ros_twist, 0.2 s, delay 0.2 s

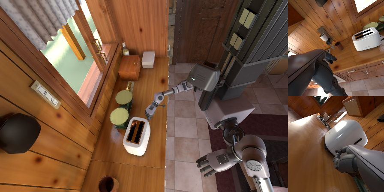R 446 -216 17, 43 14 -89, 61 69 40, 0, tips 33 78 94, 26 110 121, 5 40 64, -11 38 58, -27 36 54. L 221 309 438, 0 0 -100, -100 0 0, 96, tips 15 12 123, 26 -105 124, 5 -106 125, -16 -106 122, -40 -102 103. Base. Camera 487 400 1213, -3 -59 -80, -97 21 -11

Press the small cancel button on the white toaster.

right_twist: {linear: {x: 0.019, y: 0.033, z: 0.004}, angular: {x: 0.00, y: 0.00, z: -0.04}}
right_gripper: {position: 0.000}
right_thumb: {thumb_x: 0.000, thumb_y: 0.000, thumb_z: 0.000}
right_index: {index_x: 0.000, index_y: 0.000, index_z: 0.000}
right_middle: {middle_x: 0.000, middle_y: 0.000, middle_z: 0.000}
right_ring: {ring_x: 0.000, ring_y: 0.000, ring_z: 0.000}
right_little: {little_x: 0.000, little_y: 0.000, little_z: 0.000}
left_twist: {linear: {x: 0.000, y: 0.000, z: 0.000}, angular: {x: 0.00, y: 0.00, z: 0.00}}
left_gripper: {position: 0.096}
left_thumb: {thumb_x: 0.000, thumb_y: 0.000, thumb_z: 0.000}
left_index: {index_x: 0.000, index_y: 0.000, index_z: 0.000}
left_middle: {middle_x: 0.000, middle_y: 0.000, middle_z: 0.000}
left_ring: {ring_x: 0.000, ring_y: 0.000, ring_z: 0.000}
left_little: {little_x: 0.000, little_y: 0.000, little_z: 0.000}
cmd_vel: {linear: {x: 0.000, y: 0.000}, angular: {z: 0.00}}
